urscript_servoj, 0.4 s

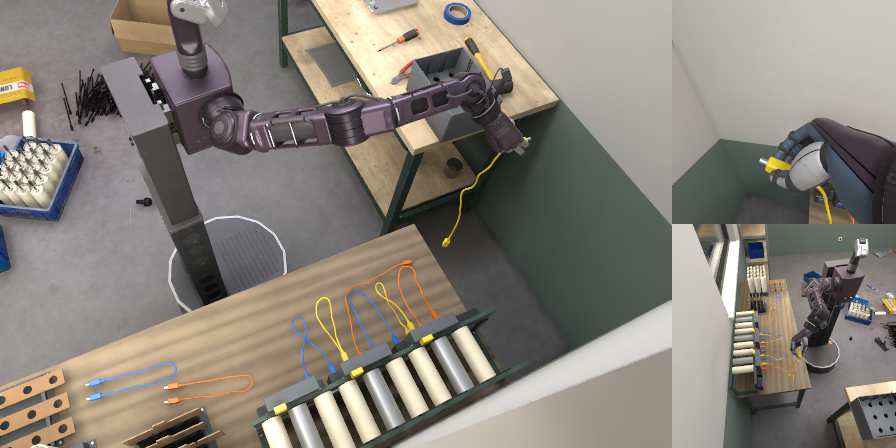R joints -48 138 38 44 81 -62 114, 628 -544 1371, 70 -12 -71, -17 -99 0, 10, tips 12 28 105, 20 50 104, 5 50 105, -9 36 47, -18 35 43. Torso joints 780. Base. Camera -160 -917 2232, 30 39 -87, 86 -50 8
servoj([-0.8373, 2.4014, 0.6718, 0.7665, 1.4190, -1.0737, 1.9875])
rq_move(224)
set_thumb([0.012, 0.028, 0.105])
set_index([0.020, 0.050, 0.104])
set_middle([0.005, 0.050, 0.105])
set_ring([-0.009, 0.036, 0.047])
set_little([-0.018, 0.035, 0.043])
set_torso([0.780])
set_base([0.000, 0.000, 0.0000])

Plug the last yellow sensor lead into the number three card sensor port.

rq_move(255)
set_thumb([0.015, 0.049, 0.097])
set_index([0.018, 0.041, 0.101])
set_middle([0.005, 0.042, 0.101])
set_base([0.000, 0.000, -0.0002])
